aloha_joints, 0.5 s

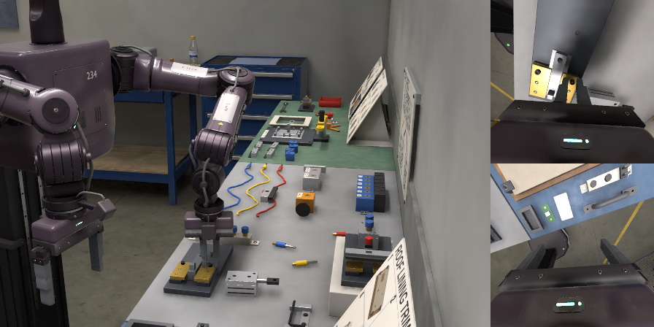R joints -22 121 14 124 -65 18 138, 384 -343 211, 0 0 -100, 0 -100 0, 110. L joints 82 28 -105 103 -73 -12 101, 406 82 48, 0 0 -100, 89 45 0, 15. Torso joints 810. Base. Camera 1018 -998 694, -41 86 -31, 90 43 -1
[1.424, 0.490, -1.830, 1.801, -1.276, -0.201, 1.768, 0.14, -0.383, 2.115, 0.249, 2.160, -1.130, 0.311, 2.404, 1.00, 0.810, 0.000, 0.000, 0.000]

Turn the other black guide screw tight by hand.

[1.423, 0.490, -1.828, 1.801, -1.280, -0.202, 1.782, 0.02, -0.382, 2.114, 0.249, 2.160, -1.130, 0.312, 2.403, 1.00, 0.810, 0.000, 0.000, 0.000]
